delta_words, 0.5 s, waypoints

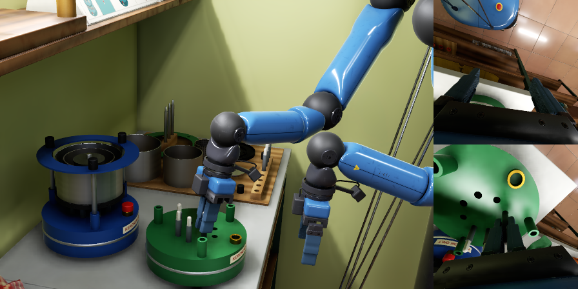R 2 601 1061, -18 98 -10, 48 0 -88, 12. L 226 619 1022, -6 100 0, -8 0 -100, 94. Base. Camera 719, 2 36 93, 100 -5 0

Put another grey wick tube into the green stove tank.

R down 12 close 12 L right 0 B500500500
